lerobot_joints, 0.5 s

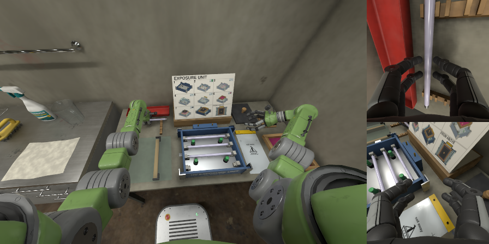R joints 48 34 38 19 97 -132 38, 565 -456 170, 38 66 -64, 86 -50 0, 62, tips 18 -39 146, 18 39 147, -18 39 147, -18 -39 147. L joints 2 42 20 19 20 -70 17, 752 219 27, 37 1 -93, -93 0 -37, 20, tips 19 18 146, 18 -19 146, -18 -18 147, -18 19 146. Torso joints 748. Base. Camera 112 -8 769, 63 -5 -78, -8 -100 0
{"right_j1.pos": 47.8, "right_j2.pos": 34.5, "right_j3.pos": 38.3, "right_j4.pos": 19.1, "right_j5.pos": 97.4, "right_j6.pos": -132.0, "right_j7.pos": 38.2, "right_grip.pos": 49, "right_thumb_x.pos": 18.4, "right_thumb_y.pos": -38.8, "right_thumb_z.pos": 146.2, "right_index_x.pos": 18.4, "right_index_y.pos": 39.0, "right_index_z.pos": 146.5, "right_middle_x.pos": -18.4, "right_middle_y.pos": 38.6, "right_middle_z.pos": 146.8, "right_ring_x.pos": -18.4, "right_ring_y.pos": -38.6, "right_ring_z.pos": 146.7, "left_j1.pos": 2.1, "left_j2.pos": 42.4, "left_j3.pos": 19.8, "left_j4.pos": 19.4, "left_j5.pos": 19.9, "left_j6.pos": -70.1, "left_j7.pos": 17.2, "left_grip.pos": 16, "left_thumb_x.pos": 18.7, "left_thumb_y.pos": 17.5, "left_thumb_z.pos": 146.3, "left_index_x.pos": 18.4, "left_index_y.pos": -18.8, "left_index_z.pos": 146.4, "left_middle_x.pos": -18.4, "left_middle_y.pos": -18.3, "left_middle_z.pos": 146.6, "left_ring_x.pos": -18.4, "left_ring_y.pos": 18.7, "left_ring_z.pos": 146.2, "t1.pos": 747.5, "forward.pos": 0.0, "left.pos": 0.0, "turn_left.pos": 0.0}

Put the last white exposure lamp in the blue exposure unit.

{"right_j1.pos": 47.8, "right_j2.pos": 34.5, "right_j3.pos": 38.3, "right_j4.pos": 19.1, "right_j5.pos": 97.4, "right_j6.pos": -132.0, "right_j7.pos": 38.2, "right_grip.pos": 49, "right_thumb_x.pos": 18.4, "right_thumb_y.pos": -38.5, "right_thumb_z.pos": 146.2, "right_index_x.pos": 18.4, "right_index_y.pos": 38.7, "right_index_z.pos": 146.5, "right_middle_x.pos": -18.4, "right_middle_y.pos": 38.9, "right_middle_z.pos": 146.8, "right_ring_x.pos": -18.4, "right_ring_y.pos": -38.8, "right_ring_z.pos": 146.7, "left_j1.pos": 2.2, "left_j2.pos": 43.7, "left_j3.pos": 18.1, "left_j4.pos": 18.9, "left_j5.pos": 19.6, "left_j6.pos": -68.9, "left_j7.pos": 16.7, "left_grip.pos": 0, "left_thumb_x.pos": 18.8, "left_thumb_y.pos": 3.8, "left_thumb_z.pos": 141.3, "left_index_x.pos": 18.4, "left_index_y.pos": 0.6, "left_index_z.pos": 139.5, "left_middle_x.pos": -18.4, "left_middle_y.pos": 1.6, "left_middle_z.pos": 139.6, "left_ring_x.pos": -18.4, "left_ring_y.pos": -0.4, "left_ring_z.pos": 139.3, "t1.pos": 747.5, "forward.pos": 0.0, "left.pos": 0.0, "turn_left.pos": 0.0}
